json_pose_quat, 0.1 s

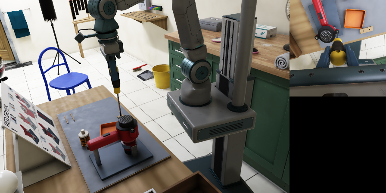R 457 179 331, 1 -1 -100, 7 -100 1, 32. Base. Camera 514 949 647, -18 -86 -48, -96 25 -9
{"arm": {"position": [0.457, 0.179, 0.331], "rotation": [0.005, 0.999, 0.037, 0.002], "gripper": 0.032}, "base": [0.000, 0.000, 0.000]}

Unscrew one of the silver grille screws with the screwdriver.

{"arm": {"position": [0.457, 0.179, 0.353], "rotation": [0.006, 1.000, -0.020, 0.002], "gripper": 0.023}}
